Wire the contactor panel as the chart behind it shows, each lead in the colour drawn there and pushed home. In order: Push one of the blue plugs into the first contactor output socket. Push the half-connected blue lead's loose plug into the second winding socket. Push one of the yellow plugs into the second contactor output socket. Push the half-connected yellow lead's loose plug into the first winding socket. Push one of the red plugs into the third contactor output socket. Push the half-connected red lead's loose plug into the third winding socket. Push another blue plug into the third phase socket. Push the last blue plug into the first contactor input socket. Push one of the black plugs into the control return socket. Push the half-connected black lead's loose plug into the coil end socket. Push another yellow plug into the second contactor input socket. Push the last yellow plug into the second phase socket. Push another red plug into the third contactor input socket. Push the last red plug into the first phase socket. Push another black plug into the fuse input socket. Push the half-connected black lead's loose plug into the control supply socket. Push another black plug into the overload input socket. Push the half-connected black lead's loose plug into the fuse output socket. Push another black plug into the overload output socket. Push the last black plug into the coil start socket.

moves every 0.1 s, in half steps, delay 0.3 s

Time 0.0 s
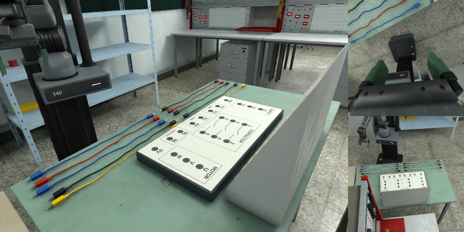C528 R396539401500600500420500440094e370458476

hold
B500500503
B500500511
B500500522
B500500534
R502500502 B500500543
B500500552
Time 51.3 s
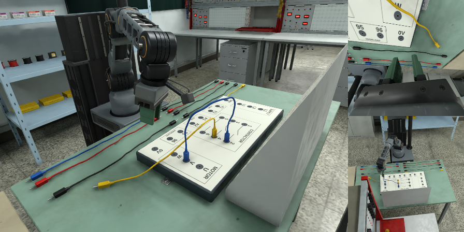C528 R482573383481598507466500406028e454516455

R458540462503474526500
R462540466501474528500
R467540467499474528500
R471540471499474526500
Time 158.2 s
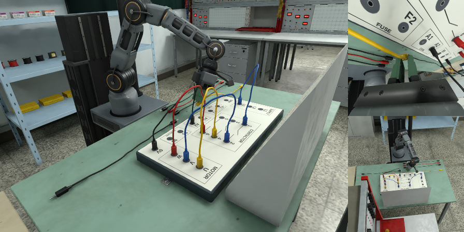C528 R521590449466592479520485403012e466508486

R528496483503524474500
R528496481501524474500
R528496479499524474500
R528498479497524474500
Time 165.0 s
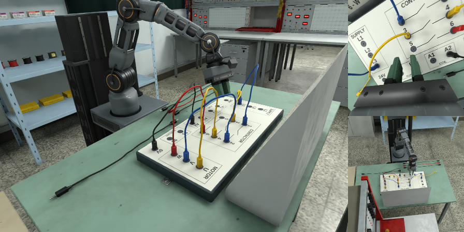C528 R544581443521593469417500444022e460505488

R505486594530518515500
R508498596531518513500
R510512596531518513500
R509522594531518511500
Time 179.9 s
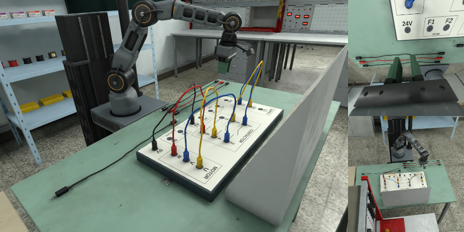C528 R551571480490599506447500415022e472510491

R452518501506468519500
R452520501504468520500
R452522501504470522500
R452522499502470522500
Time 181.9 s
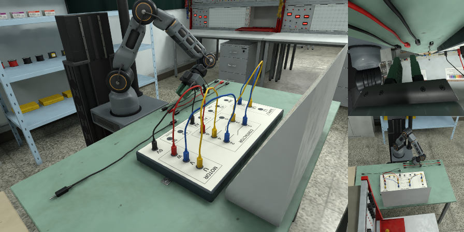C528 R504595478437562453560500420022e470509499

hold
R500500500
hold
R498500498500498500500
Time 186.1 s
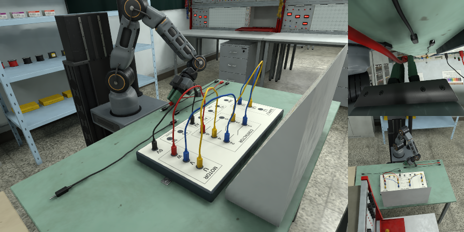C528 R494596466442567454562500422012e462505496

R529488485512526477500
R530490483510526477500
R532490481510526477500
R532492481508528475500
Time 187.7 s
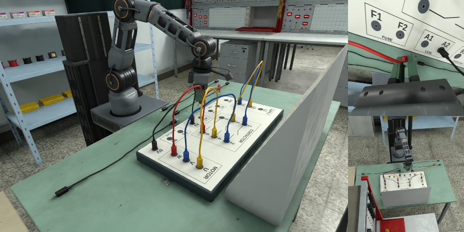C528 R524588448495600501483500401012e457505485

R530498475489528475500
R530500477489528475500
R528500479490526477500
R526500479488526477500
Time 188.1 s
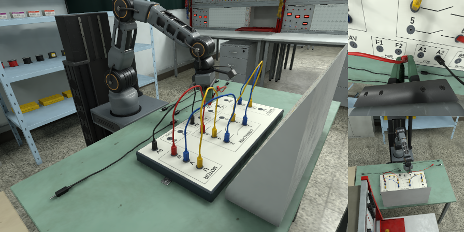C528 R531588443514599494464500407012e457504485

R522502482486526479500
R517504484484526482500
R515504486486524481500
R511504491488520483500
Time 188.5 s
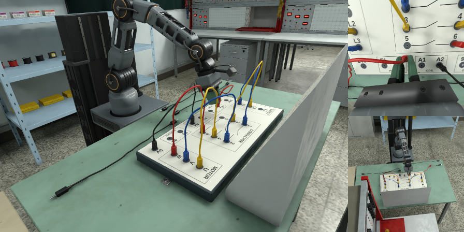C528 R537588438528594481445500417012e456504485

R507506493491514489500
R504504496495508494500
hold
hold
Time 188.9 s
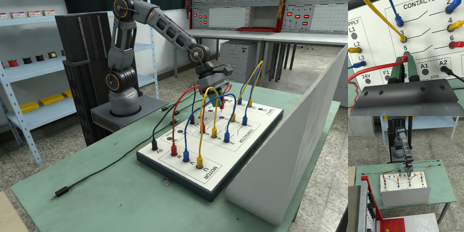C528 R540589436535588468433500426012e456504486

hold
hold
hold
hold
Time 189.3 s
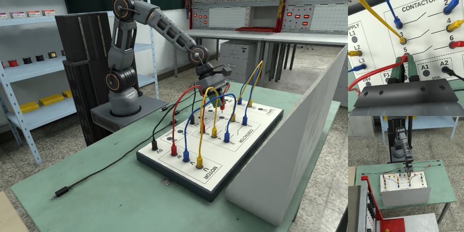C528 R541589435536586465430501429012e456504486

R500510500
R500520500
R500522500498500500500
R498518500
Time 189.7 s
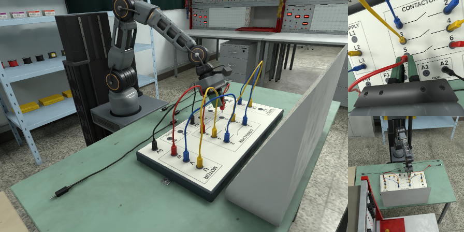C528 R541590435536586465430500429012e456504486

R500516500
R500512500
R500508500
hold
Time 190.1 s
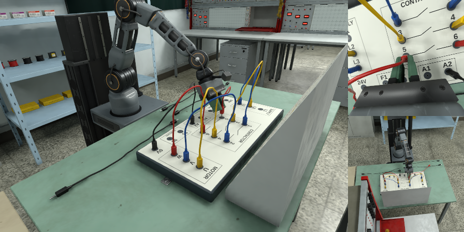C528 R540594435536586464430500429012e458505485

hold
hold
R500516500
R500530500
R498536500
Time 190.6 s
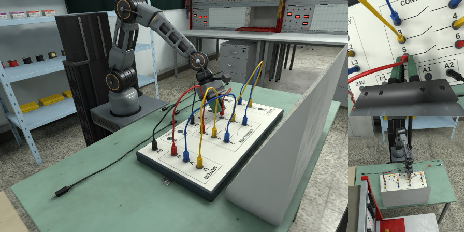C528 R541595435536586464430500429012e459505485

R498538500
R498536500
R498534500
R498518502
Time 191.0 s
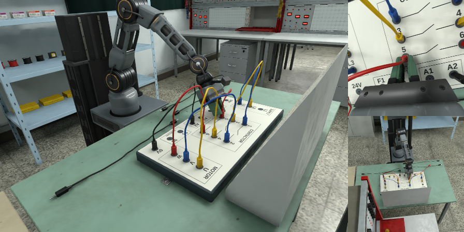C528 R541598435537585463430500429012e460506484

R498504502
R498496500
R498494500
hold
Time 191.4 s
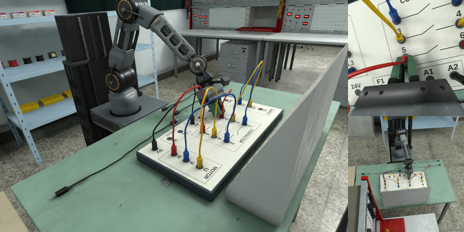C528 R541598435538585463430500428012e460506484

hold
R500500500
hold
hold
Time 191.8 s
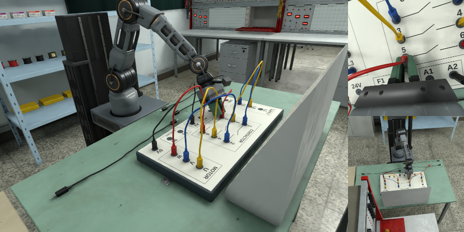C528 R541598435536586464430500429012e460506484

hold
R498500500500500500510
hold
hold
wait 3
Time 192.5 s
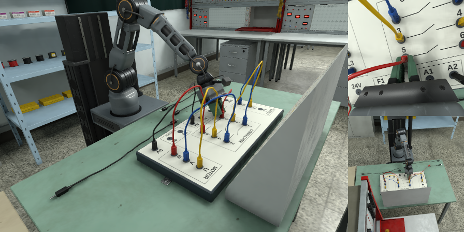C528 R541598435536586464430500429012e461506484

R500496502
R495488507
R489478511502502502500
R484470518507504505500
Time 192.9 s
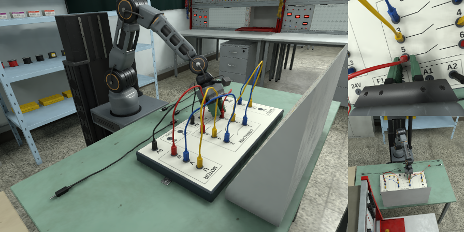C528 R540598435536586464430500429022e460506484

R481462526511506509500
R477456534514510515500
R476454541518514516506
R477456551522516518500
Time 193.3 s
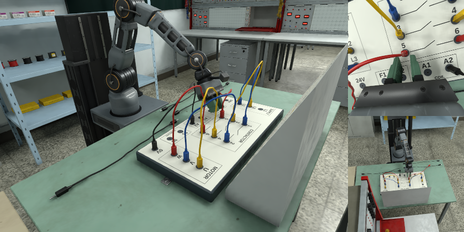C528 R538594437534588466429500430022e457504486

R476460563524518520500
R475470575526518519500
R476480583526518519500
R479490591528518517500
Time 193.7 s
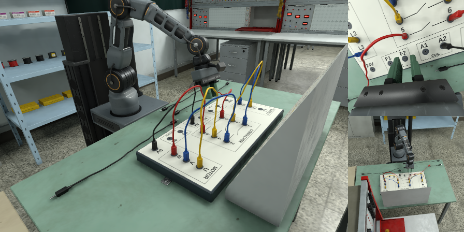C528 R533584447521595475422500437022e451502490

R482500596530518517500
R482508600530518517500
R486514602530518515500
R488518600531518513500
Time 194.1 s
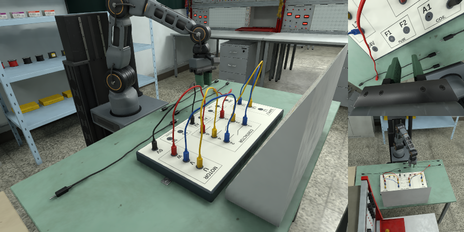C528 R528579465505600493415500448028e449501493

R490520600531518513500
R492522597531518513500
R493524591531518511500
R494526583531518509500
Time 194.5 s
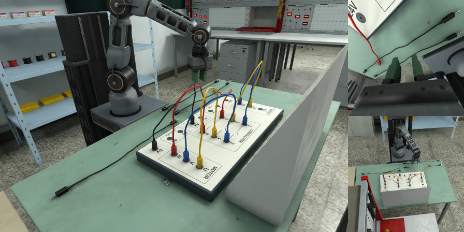C528 R525581484495599512409500458028e449501495

R495524575531518509500
R498522564527516507500
R499518552522512504500
R500516536519510504500
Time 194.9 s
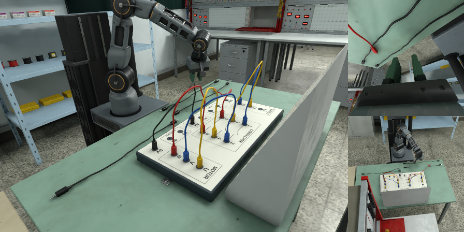C528 R523585505490593535404500471028e452502496

R500510520512508503500
R499506510
hold
hold
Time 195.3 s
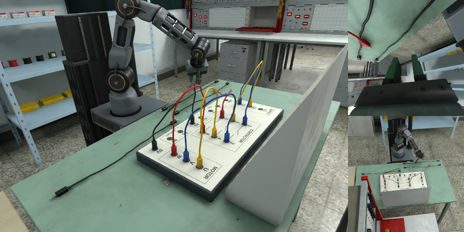C528 R522590519490583555402500482028e455503497

hold
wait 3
R514504497504502500500
R529506493510502501500
R541510488512502503500
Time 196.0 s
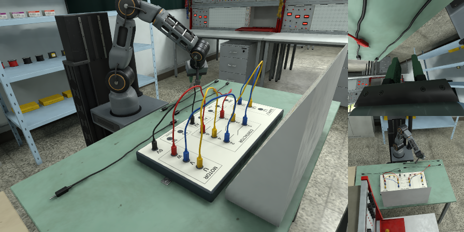C528 R522591520491582557401500484028e456503497

R547512487512504503500
R551514487514504503500
R555514486516504500500
R557516486516506500500
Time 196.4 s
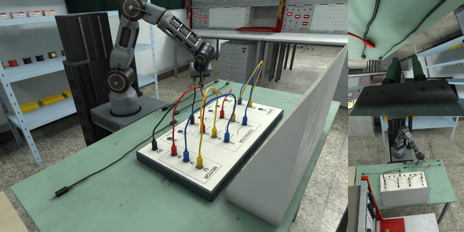C528 R528592519491578562401500485028e462505495

R555516486516506500500
R549516489516504500500
R543514490514504501500
R531512493510504501500
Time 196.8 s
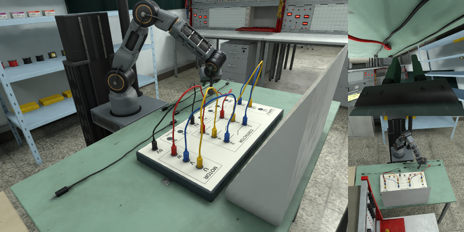C528 R540595516492570570401500488028e475512491

R522510498508502501500
hold
hold
hold
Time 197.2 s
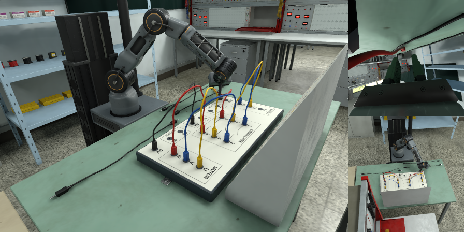C528 R549598514493563578400500491028e484519488

R500500498
hold
R500500500
hold
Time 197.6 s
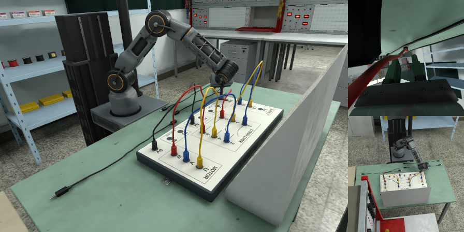C528 R550599514493561579400500491028e485520488

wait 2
R499502514498504500500
R497504528498506500500
R494508543498508500500
R496514545496510498500
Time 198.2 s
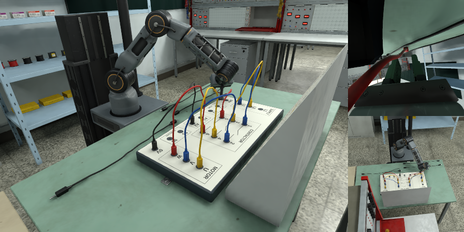C528 R551599514494561579400500492028e485520487

R497520532
R497526512
R500524502500502502500
R500516500
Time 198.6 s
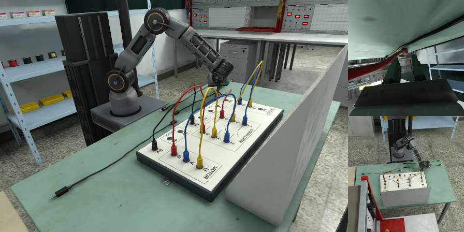C528 R550602523499563577400501498028e483518491

R500508500
hold
hold
R500500500500500500472
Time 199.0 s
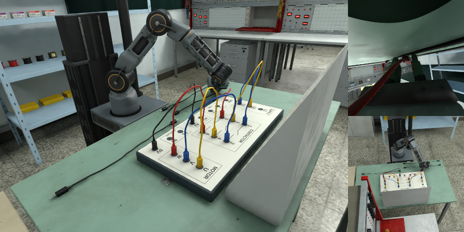C528 R550606524499563577400500499028e485519492

hold
hold
hold
hold
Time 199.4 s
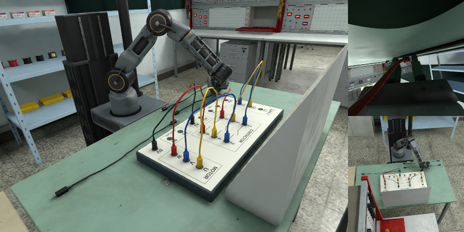C528 R550606524499563577400500499028e485520492

hold
hold
hold
hold
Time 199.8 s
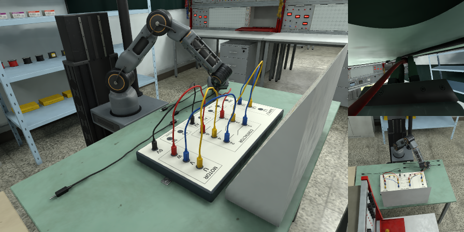C528 R550606524499563577400500499012e485520492

hold
R500492500
R500482498498500500500
R502474496492500499500
R507468489486502499500
R514470478478502500500
R519472470470502499500
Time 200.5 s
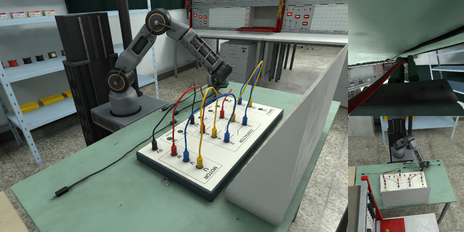C528 R550604523499564576400500499012e484519492

R526476461466504499500
R531478453464504502500
R537482444464504502500
R540484438462504502500
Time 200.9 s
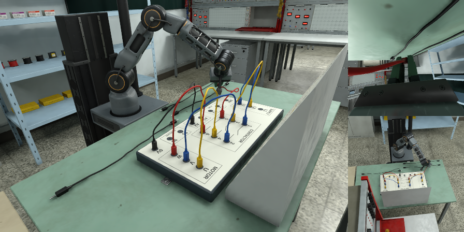C528 R552598519500576566400500500012e480515493

R542486434462506502500
R543488431462506502500
R543490427464504502500
R545490425464504502500
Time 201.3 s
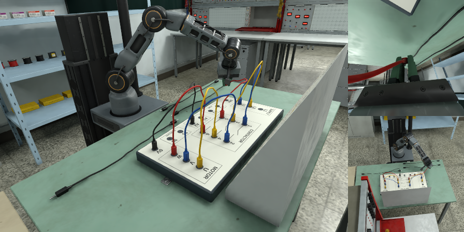C528 R560594507501591542400500503012e481516493

R545490423462504502500
R543492423462504504500
R538494422462504504500
R536496422462504504500
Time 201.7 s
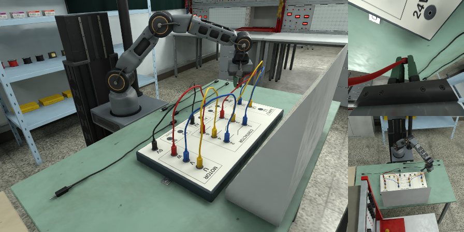C528 R571591489501599512400500508012e487521492

R533496426462504504500
R527498429462504504500
R521498432464504506500
R513500434466504505500
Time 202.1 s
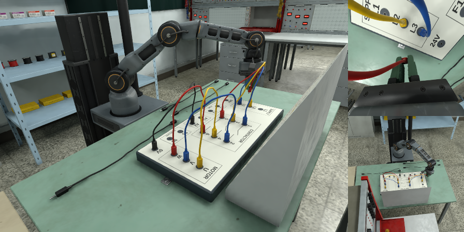C528 R580589472498599483401500511012e496531490

R506502441468502505500
R501500450470502505500
R498502464476502504500
R498506476484502504500
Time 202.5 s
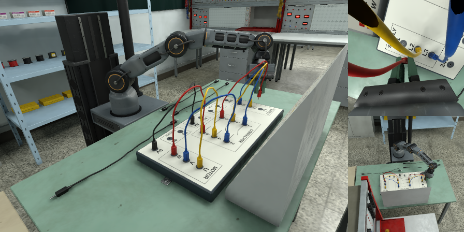C528 R584589457494590458401500515012e502541489

R497504488492502501500
hold
hold
hold
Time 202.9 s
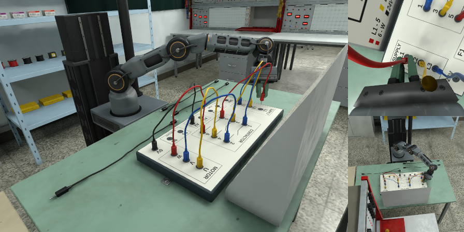C528 R584589450490583444401500516012e504545488

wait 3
R500508498494500501500
R500516498490500501500
R500520500492500503500
R500518500
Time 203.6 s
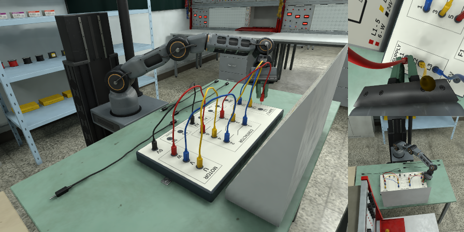C528 R583590450490582444401500517012e504545488

R500518500498500500500
R500516500
hold
hold
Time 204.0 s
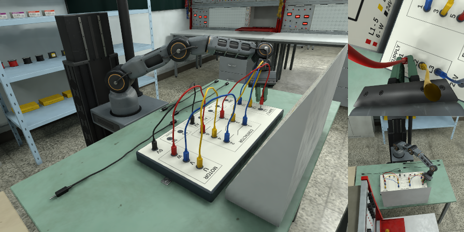C528 R583593450489579440401499517012e505546489

hold
R500502500
R500496500500500500500
R500496498500500500500
R500500498502500500500
